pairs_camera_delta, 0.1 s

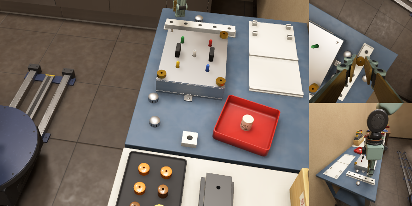R 85 -328 1232, -1 67 74, -20 -73 65, 25. Camera 782, 1 -67 -74

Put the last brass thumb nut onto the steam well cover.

position x=-3 y=+1 z=-14 rotation rx=+0.2 ry=-13.8 rz=-15.3 grip=-25
